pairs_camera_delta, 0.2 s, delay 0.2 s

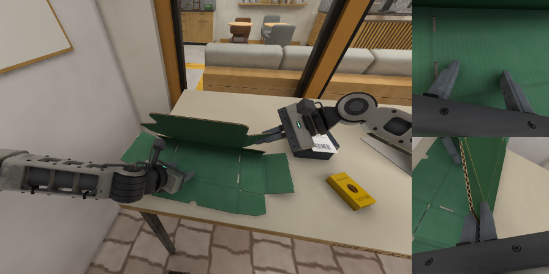R 152 7 443, -77 31 55, -18 -94 28, 2. L -78 108 511, 38 5 92, 86 35 -38, 61. Base. Head 5 43. Camera 445, 0 -73 -68

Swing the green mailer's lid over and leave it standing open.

R: position x=+4 y=-23 z=+12 rotation rx=-14.3 ry=-0.5 rz=+10.3 grip=-2 | L: position x=-2 y=+8 z=+6 rotation rx=-1.4 ry=-0.6 rz=+0.3 | base forward=+0 left=+0 turn_left=+0.0 | head pan=-0.1 tilt=+0.0
